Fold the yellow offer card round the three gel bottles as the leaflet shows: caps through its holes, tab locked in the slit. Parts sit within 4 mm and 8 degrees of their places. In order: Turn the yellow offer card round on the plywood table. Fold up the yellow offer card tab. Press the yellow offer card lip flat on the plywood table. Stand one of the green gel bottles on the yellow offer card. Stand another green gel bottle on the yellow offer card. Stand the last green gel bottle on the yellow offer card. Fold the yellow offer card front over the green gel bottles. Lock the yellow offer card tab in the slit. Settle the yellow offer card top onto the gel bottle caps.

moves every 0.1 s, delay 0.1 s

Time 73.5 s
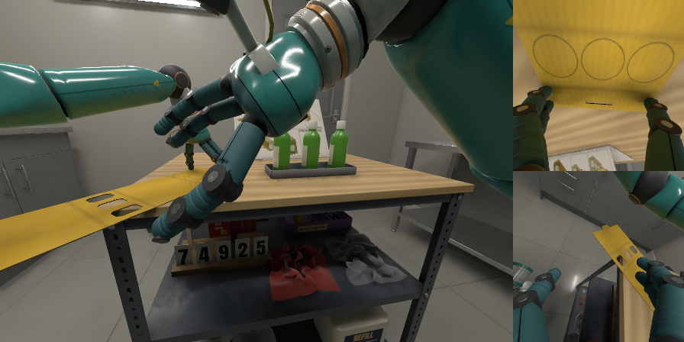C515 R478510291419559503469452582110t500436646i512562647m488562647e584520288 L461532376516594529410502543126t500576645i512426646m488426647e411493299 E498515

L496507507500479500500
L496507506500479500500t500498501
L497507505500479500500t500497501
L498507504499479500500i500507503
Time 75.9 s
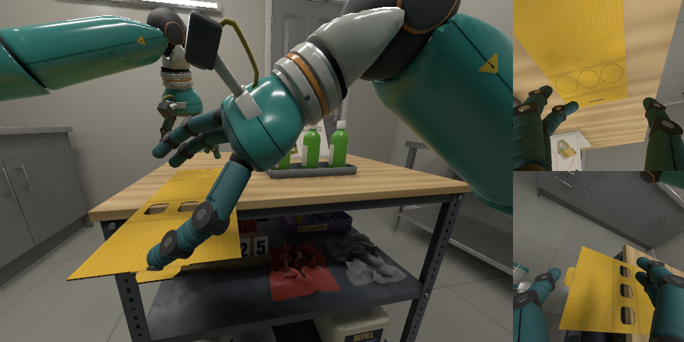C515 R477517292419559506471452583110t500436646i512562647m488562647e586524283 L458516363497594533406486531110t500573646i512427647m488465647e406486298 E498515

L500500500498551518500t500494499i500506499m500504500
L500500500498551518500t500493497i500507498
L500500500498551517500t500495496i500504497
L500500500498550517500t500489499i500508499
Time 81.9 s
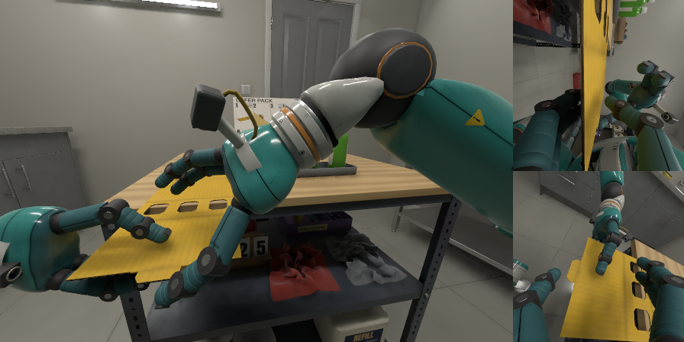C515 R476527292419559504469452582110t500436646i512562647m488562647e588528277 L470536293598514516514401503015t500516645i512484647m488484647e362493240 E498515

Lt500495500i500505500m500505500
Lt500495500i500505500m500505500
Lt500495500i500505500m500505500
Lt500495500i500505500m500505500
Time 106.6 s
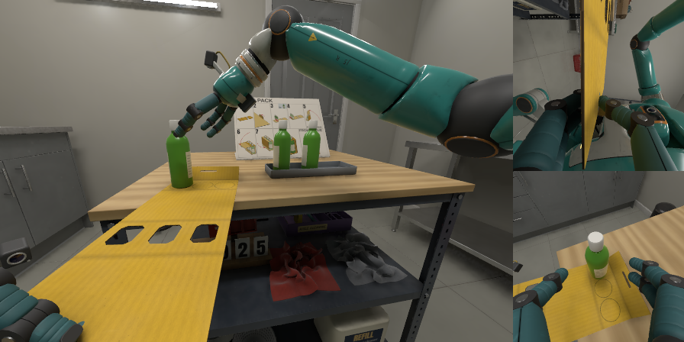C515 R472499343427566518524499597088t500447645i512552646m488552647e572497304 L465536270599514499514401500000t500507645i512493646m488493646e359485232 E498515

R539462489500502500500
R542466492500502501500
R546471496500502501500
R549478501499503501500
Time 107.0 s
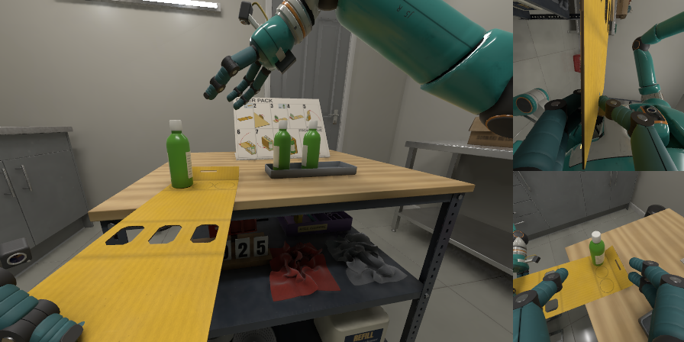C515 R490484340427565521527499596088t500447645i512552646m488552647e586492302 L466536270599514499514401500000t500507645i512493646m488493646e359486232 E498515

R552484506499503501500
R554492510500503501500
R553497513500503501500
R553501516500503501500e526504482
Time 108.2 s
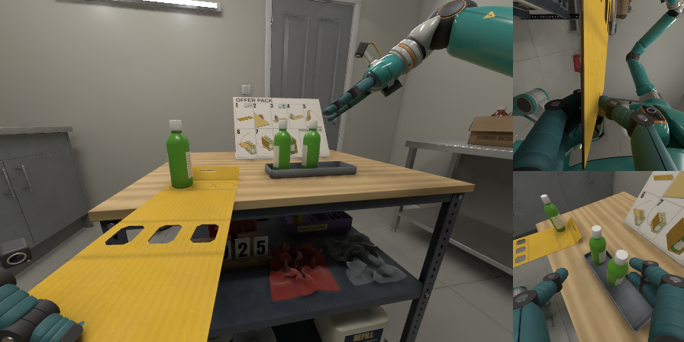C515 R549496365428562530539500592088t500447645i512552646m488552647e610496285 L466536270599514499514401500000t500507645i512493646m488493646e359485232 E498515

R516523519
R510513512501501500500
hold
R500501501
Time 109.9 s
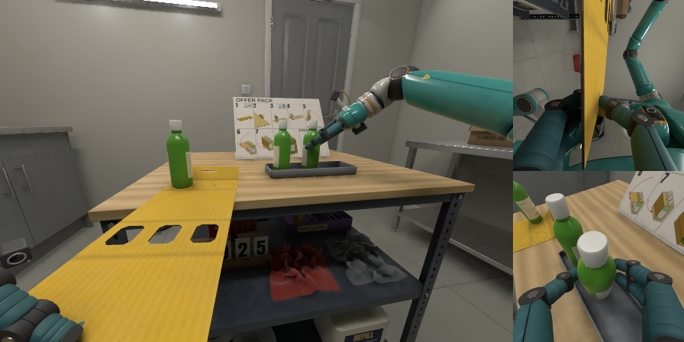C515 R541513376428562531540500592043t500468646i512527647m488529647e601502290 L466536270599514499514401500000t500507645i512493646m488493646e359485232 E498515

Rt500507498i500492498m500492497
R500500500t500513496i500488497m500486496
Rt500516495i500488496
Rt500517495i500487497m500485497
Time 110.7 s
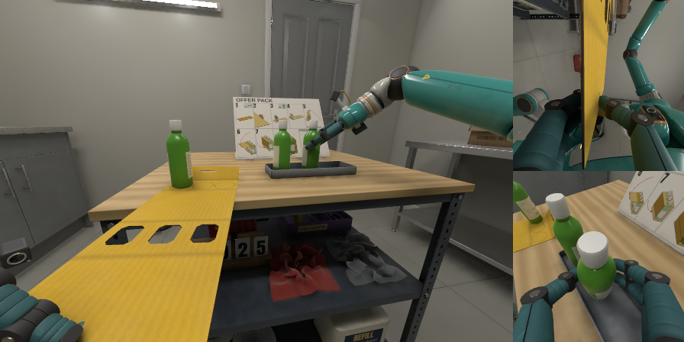C515 R541513376428562531540500592040t500469645i512525647m488527647e601502290 L466536270599514499514401500000t500507645i512493646m488493646e359486232 E498515

R500481500
R500475500e499490506
R500474500e498490506 Li500517491
R500478499
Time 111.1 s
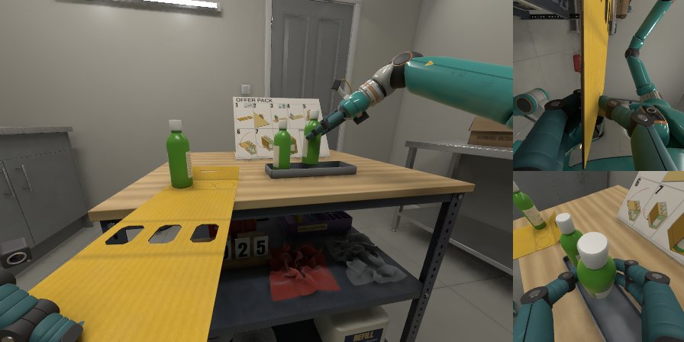C515 R540504376428562531540500592040t500469645i512525647m488527647e601498292 L466536270599514499514401500000t500507645i512493646m488493646e359485232 E498515

R500486500
hold
R500500500
hold
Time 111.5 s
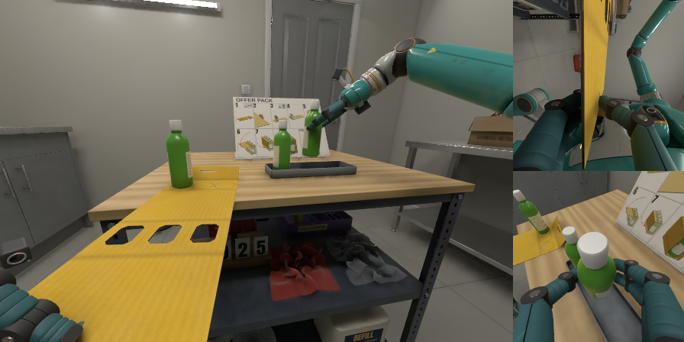C515 R540501376428562531540500592040t500469645i512525647m488527647e601496292 L466536270599514499514401500000t500507645i512493646m488493646e359485232 E498515

R500500498
R496499488
R492499476500499500500
R488499464
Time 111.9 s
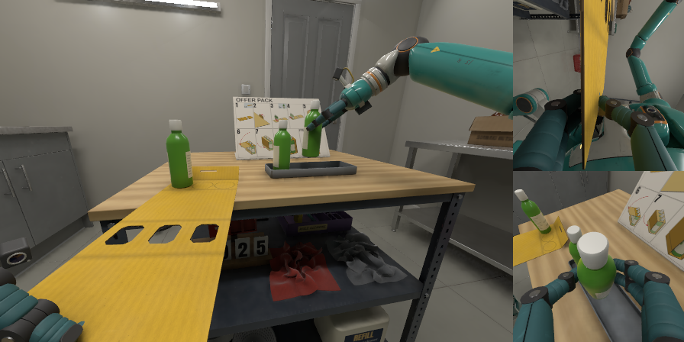C515 R539501371428562531539500592040t500469645i512525647m488527647e603498290 L466536270599514499514401500000t500507645i512493646m488493646e359485232 E498515

R485499457500498500500
R481500455500497500500
R477500457499497500500
R471500460499497500500e501510493
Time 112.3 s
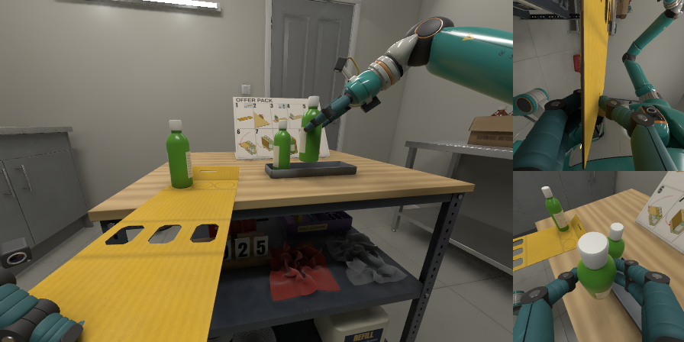C515 R530501352427562529537500593040t500469645i512525647m488527647e609503282 L466536270599514499514401500000t500507645i512493646m488493646e359485232 E498515

R466500464500496500500
R461500469500496500500
R458500474499496499500
R455500480500495500500
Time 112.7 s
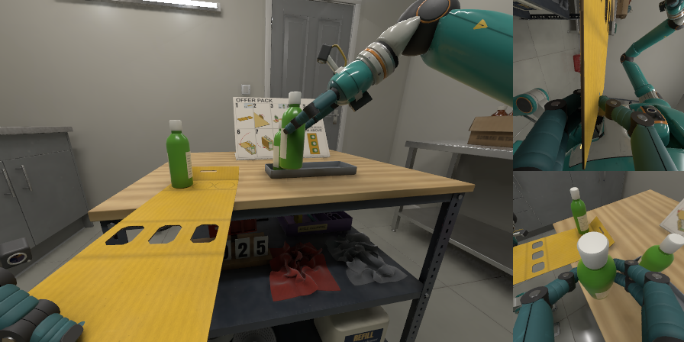C515 R514501338426563525532500595040t500469645i512525647m488527647e605506284 L466536270599514499514401500000t500507645i512493646m488493646e359486232 E498515

R453500487500495500500
R452500499500495500500
R454500511500496500500e459499524
R457502522500497500500
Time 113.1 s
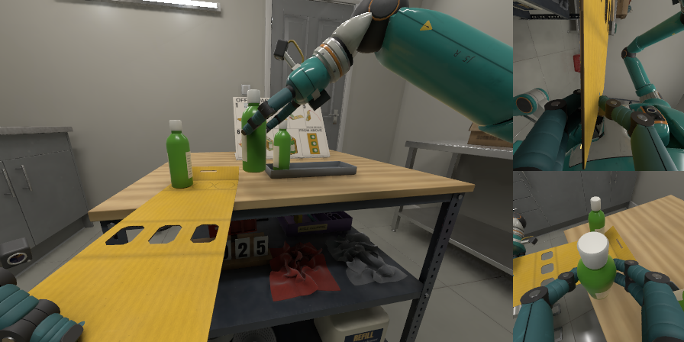C515 R493502337425563519525500597040t500469645i512525647m488527647e591506294 L466536270599514499514401500000t500507645i512493646m488493646e359486232 E498515

R462504526500498500500
R465508522500498500500
R468514515
R475515508
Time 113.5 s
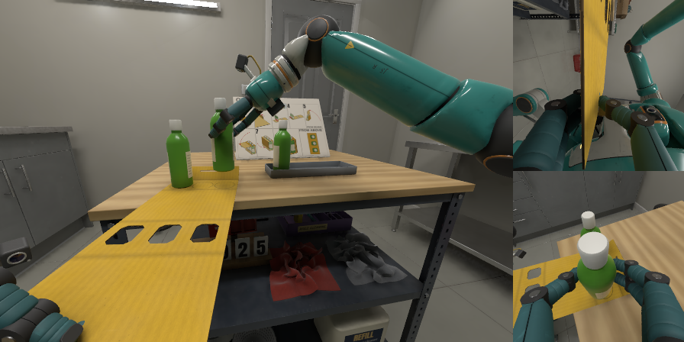C515 R478506346424563517522500598040t500469645i512525647m488527647e576504300 L466535270599514499514401500000t500507645i512493646m488493646e359485232 E498515

R482511504
R491506502
hold
hold
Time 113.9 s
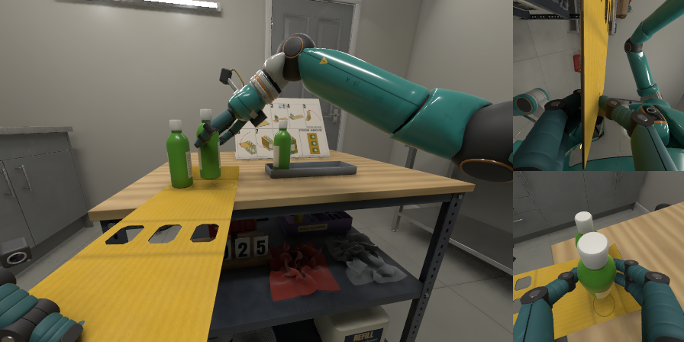C515 R473509348424563517522500597040t500469645i512525647m488527647e572505300 L466535270599514499514401500000t500507645i512493646m488493646e359485232 E498515

hold
R495503499
R490507499
R489509499
R492508499500500499500
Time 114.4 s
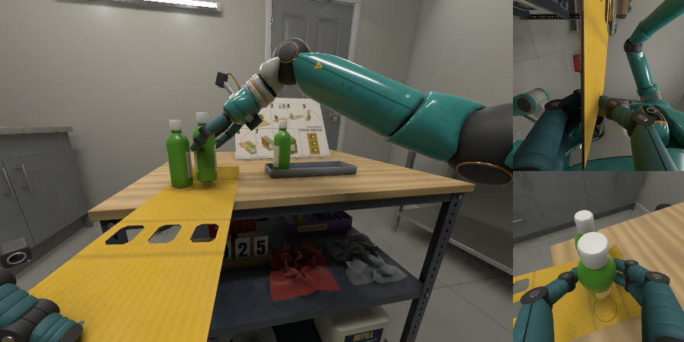C515 R470511348424563517522500597040t500469645i512525647m488527647e570506300 L465536270599514499514401500000t500507645i512493646m488493646e359485232 E498515

R495508499
R498506500
R500504500
R500501500
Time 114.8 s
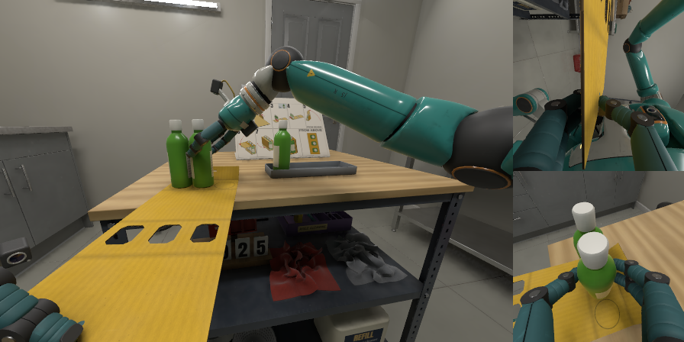C515 R469514348425564517522500597040t500469645i512525647m488527647e569507300 L466536270599514499514401500000t500507645i512493646m488493646e359485232 E498515

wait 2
R500499500
R500497500
R499497500
R498498500
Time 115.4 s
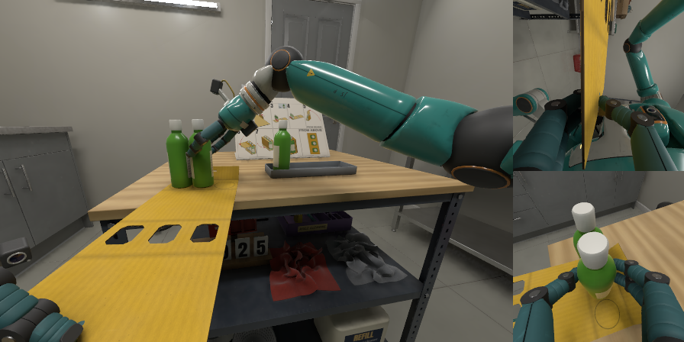C515 R468513348425564517522500597040t500469645i512525647m488527647e569507300 L466535270599514499514401500000t500507645i512493646m488493646e359485232 E498515

R498501500
R499503500
hold
hold
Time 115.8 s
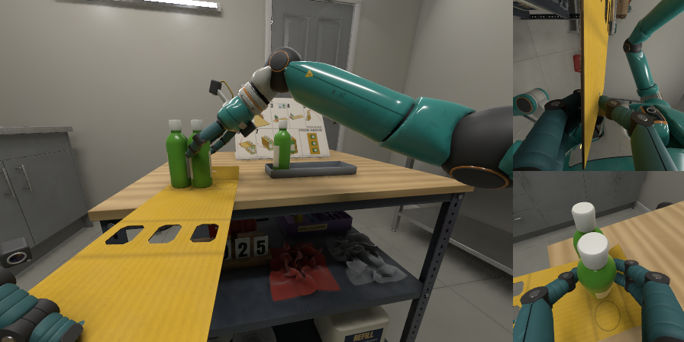C515 R468514348425564517522500597040t500469645i512525647m488527647e569507300 L466535270599514499514401500000t500507645i512493646m488493646e359485232 E498515

R500501500t500513497i500490498m500489498 Lt500488494i500513493m500514493
Rt500504499i500497499m500496499 Lt500496498i500505498m500505498
R501501500t500499500i500501500m500501500 Lt500501500i500499500m500499500
Rt500498500i500502500m500502500 Lt500502500i500498500m500498500
Rt500497500i500503500m500503500 Lt500503500i500497500m500497500
Rt500496500i500504500m500504500 Lt500504500i500496500m500496500
Rt500488500i500515500m500512500 Lt500506500i500494500m500494500
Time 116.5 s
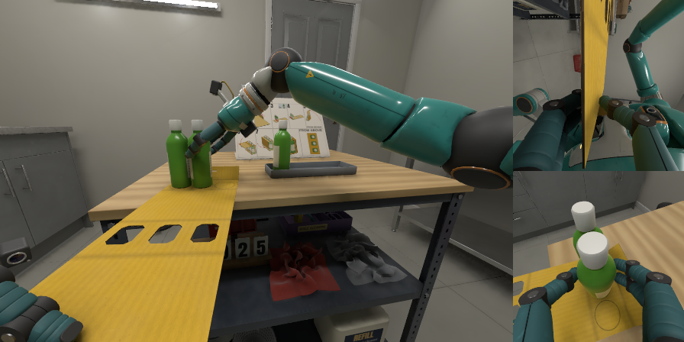C515 R468514348425564517522500597046t500466645i512528647m488530647e569507300 L466536270599514499514401500002t500510645i512491646m488490646e359485232 E498515

Rt500481500i500522500m500520500
Ri500520500m500519500 Lm500497500
Rt500491500 Lt500502500
hold
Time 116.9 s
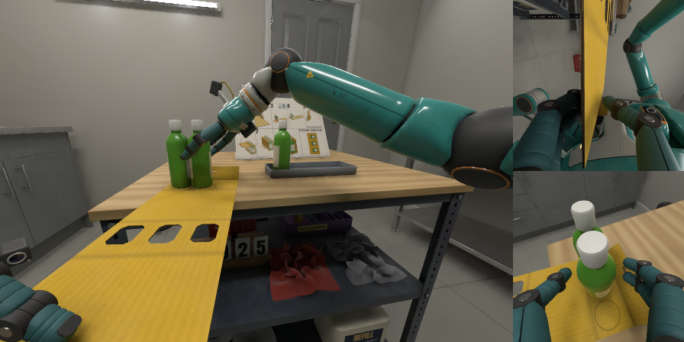C515 R468514348425564517522500597084t500448646i512548647m488549647e569507300 L466536270599514499514401500013t500515645i512485646m488485646e359485232 E498515

hold
hold
R500499500i500501500
R502497500 L499500500
R510492498 L494500503500501499500e500497503
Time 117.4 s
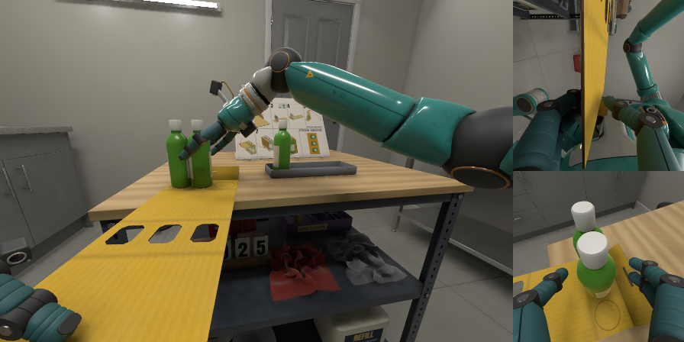C515 R468514348425564517522500597088t500447646i512551647m488552647e569507300 L465535270599514499514401500014t500516645i512485646m488485646e359485232 E498515

R518486496 L488500506500501497500
R526483491e520499496 L486500507500502496500
R531483485500501500500 L485500507500502496500
R536488476500502501500 L486500507500502496500
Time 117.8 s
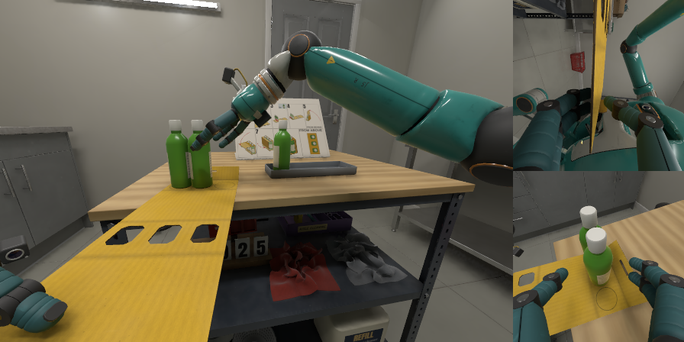C515 R478507343425564518523500597088t500447646i512552647m488552647e578506298 L460536273600509497509400500014t500516645i512485646m488485646e359485232 E498515

R541493470500503501500 L486500507500502496500
R546496474500504500500 L486500508500502496500
R549496483500504500500 L486500508500502496500
R552497497499504500500 L486500507500502496500
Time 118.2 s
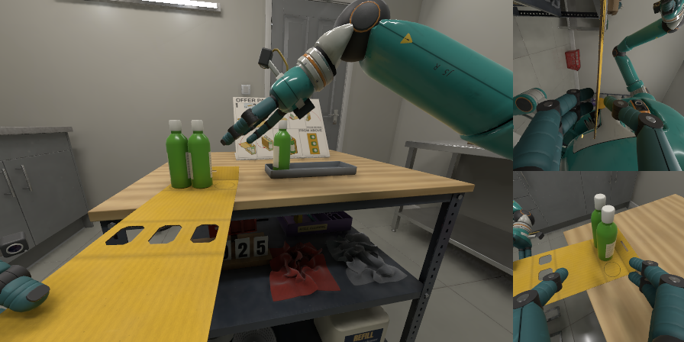C515 R498505333426563523529499596088t500447646i512552647m488552647e596508289 L454536276600503494503400500014t500516645i512485646m488485646e359487233 E498515

R552497510499504501500e533498478 L488500506500502497500
R549496521500504501500e525497482 L493500504500501498500
R545496529500504500500
R539496537500504500500
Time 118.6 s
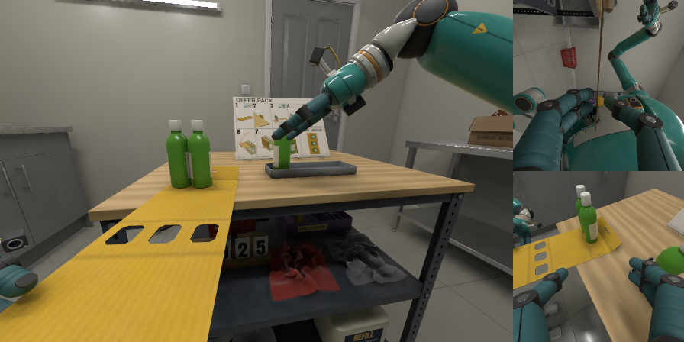C515 R519503340427562527535500594088t500447646i512552647m488552647e608506281 L450535278600500492500400499014t500516645i512485646m488485646e360488233 E498515

R531498543500504500500
R523498547500503500500
R517499546500503500500
R511499537
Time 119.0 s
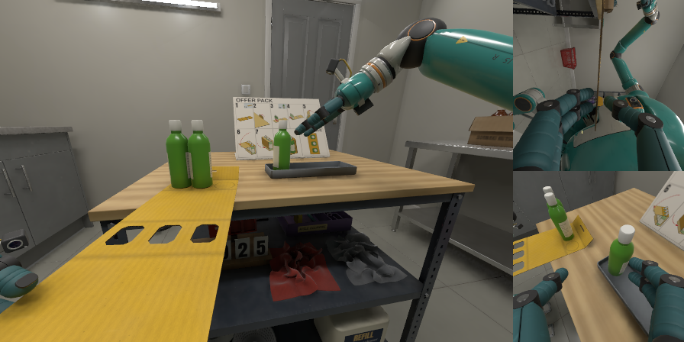C515 R530502360428562530539500592088t500447646i512552647m488552647e606502286 L450536278600500492500400500014t500516645i512485646m488485646e360489233 E498515

R507499525
R503500513
R501500504
hold
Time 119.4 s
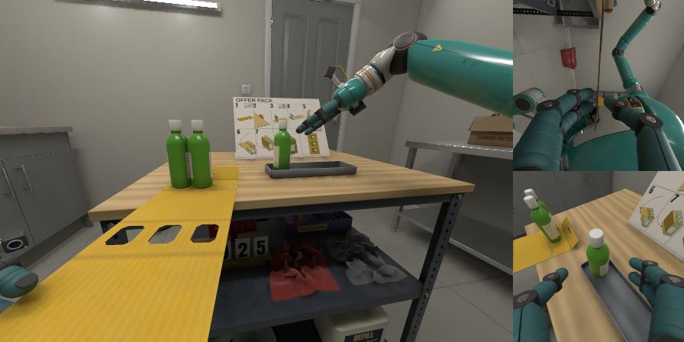C515 R532502367428562531540500592088t500447646i512552647m488552647e603500289 L450536277600500492500400500014t500516645i512485646m488485646e360489233 E498515

hold
R491508504t500505500i500497500m500497500 Lt500497500i500504500m500504500
R481517508t500512500i500489500m500489500 Lt500496500
R475521509 Lt500496500i500505500m500505500
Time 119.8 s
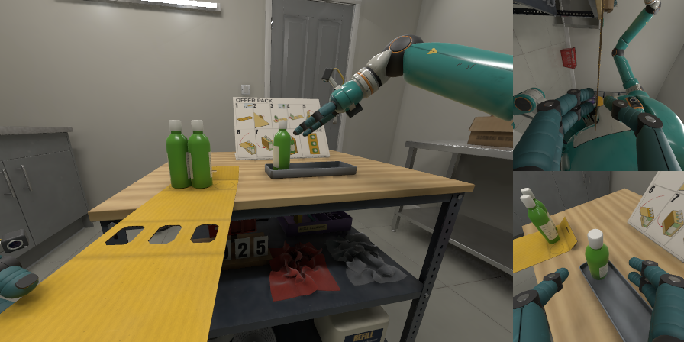C515 R528505368428562531540500592080t500451646i512548647m488549647e601501290 L450536277600500492500400499009t500514645i512488647m488488646e360489233 E498515

R476520510t500508500i500489500m500489500 Lt500496500i500505500m500505500
R479517508t500504500i500488500m500489500 Lt500496500i500505500m500505500
R484513506t500503500i500488500m500488500 Lt500496500i500505500m500505500
R491508504t500508500i500488500m500488500 Lt500496500i500505500m500505500
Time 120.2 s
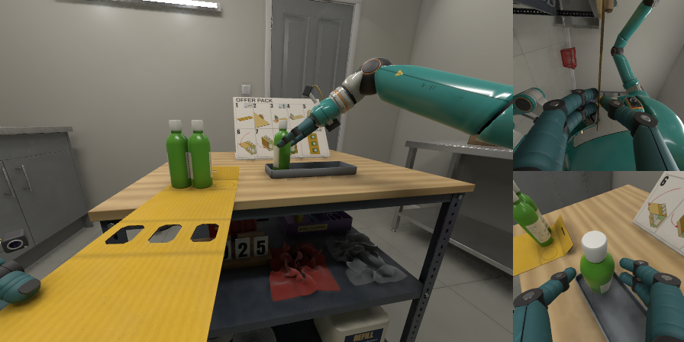C515 R519513372428562531540500592058t500460646i512534647m488535647e594504293 L450536277600500492500400500000t500510645i512492647m488493647e360489233 E498515

Rt500512500i500489500m500488500e495504500 Lt500498499i500502499m500502499
Rt500512500i500494500m500494500 Lt500492496i500506497m500506497
Rt500502499i500499499m500498499 Lt500486493i500510495m500510495
Rt500505498i500495498m500493498 Lt500485492i500511494m500511494
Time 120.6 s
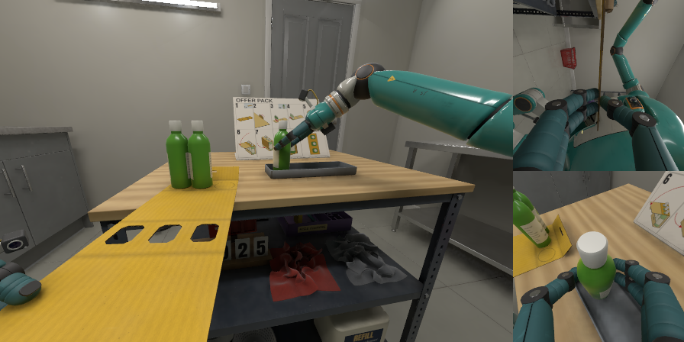C515 R519513372428562531540500592043t500467646i512527647m488528647e593505293 L450536277600500492500400500000t500508645i512494646m488494646e360489233 E498515

Rt500511497i500490497m500488497 Li500512495m500512495
Rt500516496i500488497m500486496
Lt500486493
Rt500517496i500488497m500485496
R500499500
R500496500
R500491500
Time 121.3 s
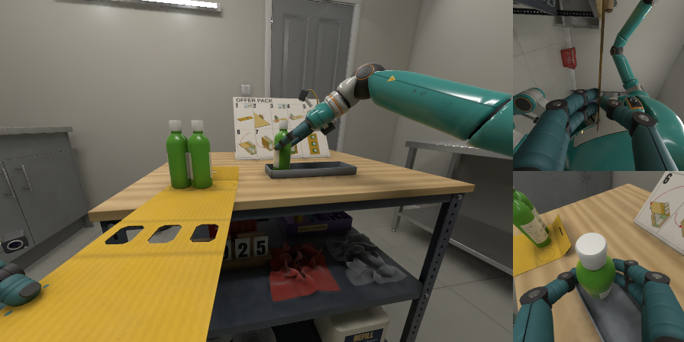C515 R519513372428562531540500592040t500468645i512524646m488527647e593505293 L450536277600500492500400500000t500508645i512494646m488494646e360489233 E498515

R500481500
R500475499
R500473499
R500477500
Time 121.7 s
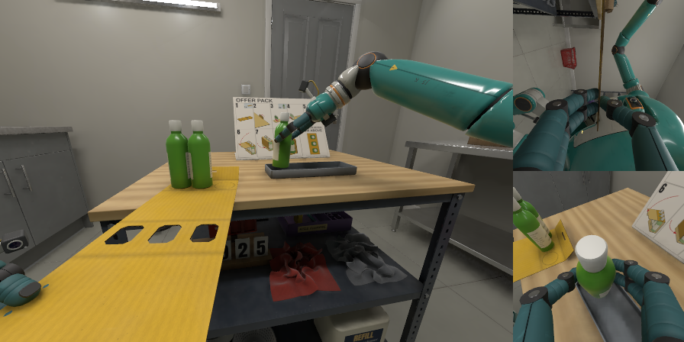C515 R519505372428562531540500592040t500468645i512524646m488527647e593500295 L450536277600500492500400500000t500508645i512494646m488494646e360489233 E498515

R501487500
hold
R500500500
hold
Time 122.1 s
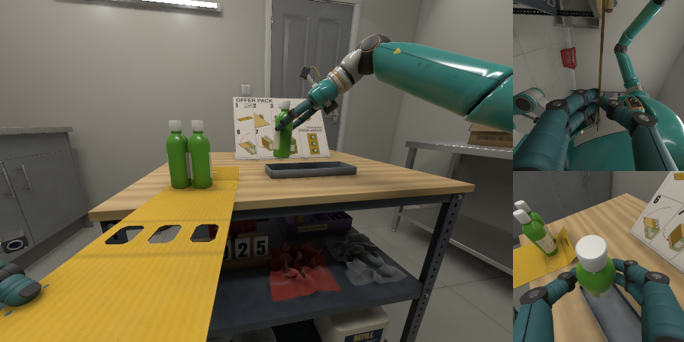C515 R519501372428562531540500592040t500468645i512524646m488527647e593498296 L450536277600500492500400500000t500508645i512494646m488494646e360489233 E498515

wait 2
R491500489500498500500
R480500478499496499500
R471500468499493498500
R467500463499492498500
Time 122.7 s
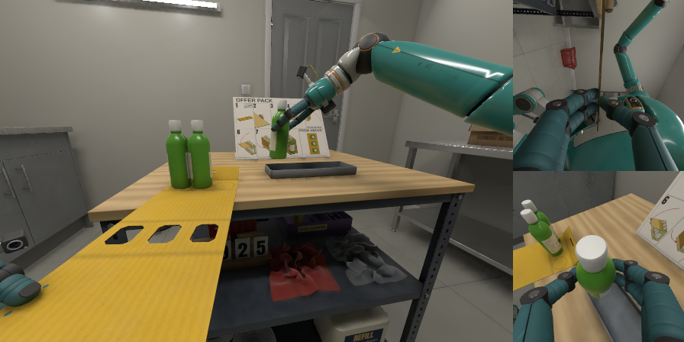C515 R513501366428563528536500593040t500468645i512524646m488527647e592500296 L450536277600500492500400500000t500508645i512494646m488494646e360489233 E498515

R465501459499491498500e490508502
R464502461499492498500
R462508473499494498500
R463514487500496499500
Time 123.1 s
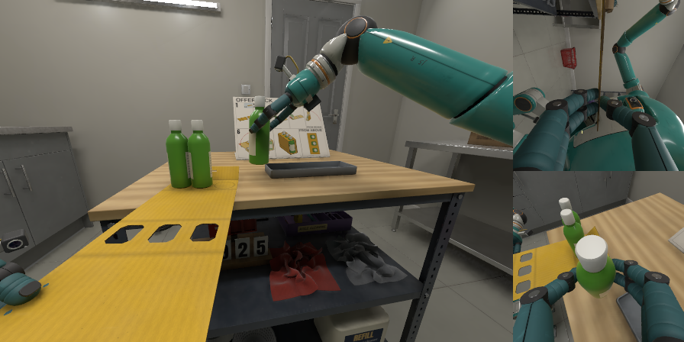C515 R498502350427566519525500597040t500468645i512524646m488527647e587502297 L450535277600500492500400499000t500508645i512494646m488494646e360488233 E498515

R470516496
R479513501
R490507502
hold
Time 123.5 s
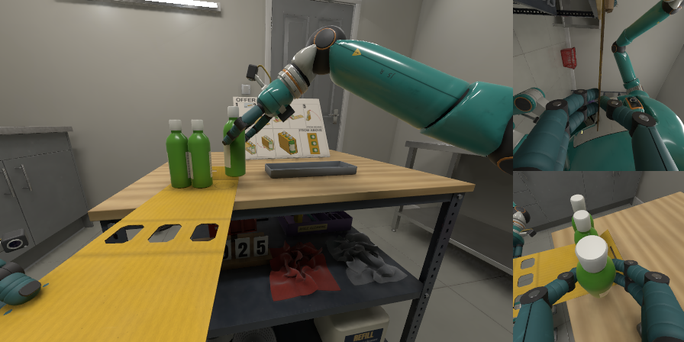C515 R486508348427566517522500597040t500468645i512524646m488527647e581505298 L450535277600500492500400500000t500508645i512494646m488494646e360488233 E498515

R500499500
hold
R499500500
R495503500
R490506499500500499500
R488508499
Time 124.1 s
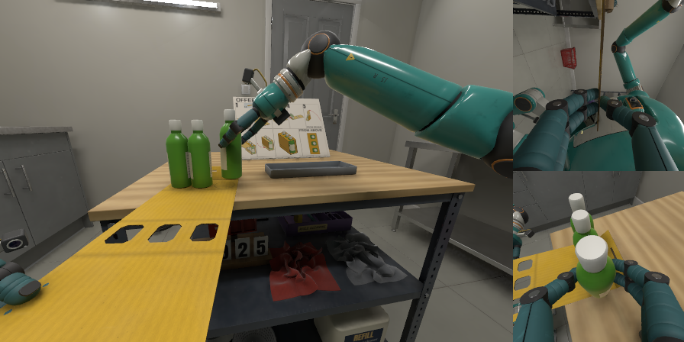C515 R484510348427566517522500597040t500468645i512524646m488527647e579505299 L450535277600500492500400500000t500508645i512494646m488494646e360488233 E498515

R490509499
R495509500
R498507500
R500504500
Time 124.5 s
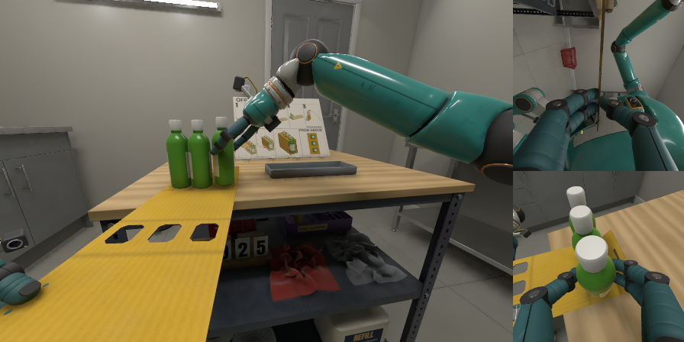C515 R481513348427567517523500597040t500468645i512524646m488527647e577507298 L450535277600500492500400500000t500508645i512494646m488494646e360488233 E498515

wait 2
Rt500509498i500494499m500492498
Rt500500499i500499500m500499500
Rt500498500i500501500m500501500
Rt500498500i500503500m500503500
Rt500497500i500504500m500504500
